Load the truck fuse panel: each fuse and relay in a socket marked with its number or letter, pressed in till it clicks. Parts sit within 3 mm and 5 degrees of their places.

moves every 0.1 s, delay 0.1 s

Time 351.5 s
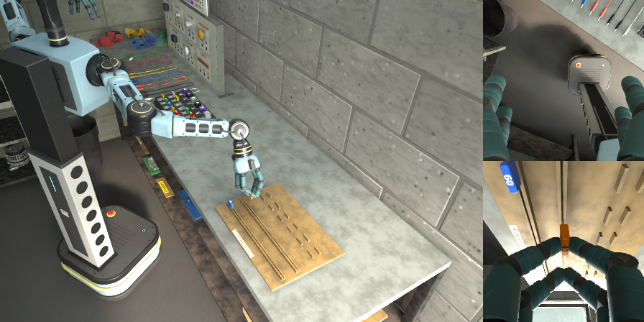C540 R515722477523589460587500550001t519493630i519510631m481505630r481496630e426665495 L323647689500600500587500450112t519566631i519434631m481434631r481566631e258617659

R473495557
R470498562e487502494
R469499564
R469500564501500500500
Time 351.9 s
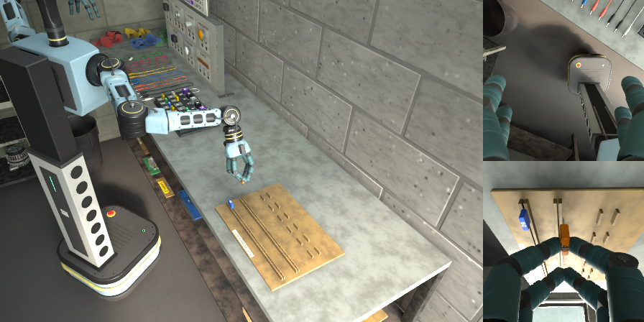C540 R507720495524589460587499550001t519493630i519510631m481505630r481496630e421664492 L323647689500600500587500450112t519566631i519434631m481434631r481566631e258617659

R469500564
R469500564e505502502
R468500565t500529480i500457463e512503506
R468500565501500500500e516502508
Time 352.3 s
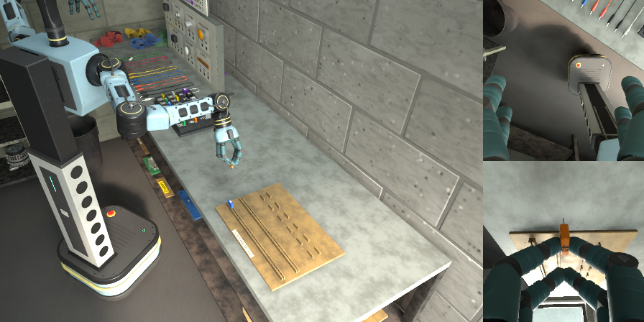C540 R496720517524589461587498550001t519493630i519510631m481505630r481496630e422665493 L323647689500600500587500450112t519566631i519434631m481434631r481566631e258617659

R469500564e521501511
R469500564e527501516
R468500564e532501521
R468500564
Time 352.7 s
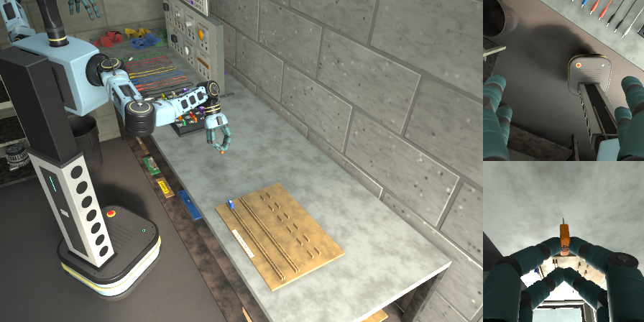C540 R486720538525589461586498550001t519493630i519510631m481505630r481496630e430665498 L323647689500600500587500450112t519566631i519434631m481434631r481566631e258617659

R468500564501500500500
R468500564
R468500564
R468500564502499500500
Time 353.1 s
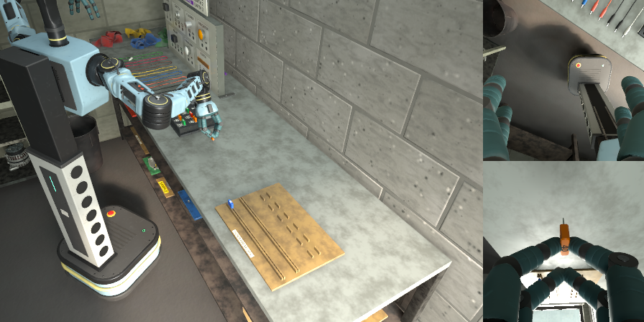C540 R476720560526588461586497550001t519493630i519510631m481505630r481496630e444663509 L323647689500600500587500450112t519566631i519434631m481434631r481566631e258617659

R468500563
R467500563
R467499563
R467499564
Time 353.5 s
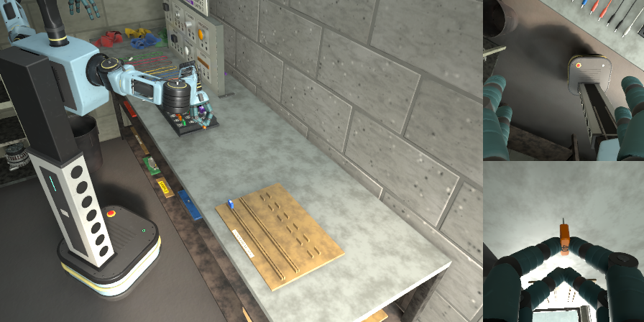C540 R465720581526589462586496551001t519493630i519510631m481505630r481496630e456658529 L323647689500600500587500450112t519566631i519434631m481434631r481566631e258617659

R467500564501500500500e518483576
R466500564
R467499563
R467499563
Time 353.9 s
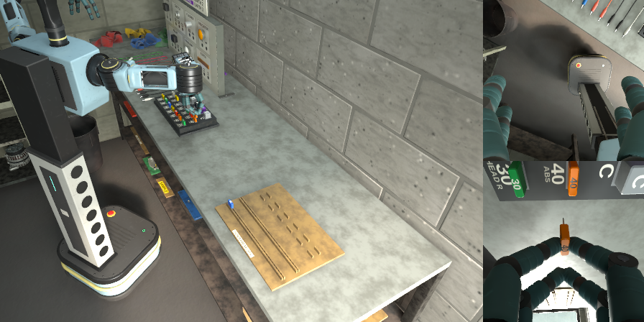C540 R454720602527589462586496551001t519493630i519510631m481505630r481496630e461653554 L323647689500600500587500450112t519566631i519434631m481434631r481566631e258617659

R467500563
R467500563502500500500
R467500562
R469501557e477499559
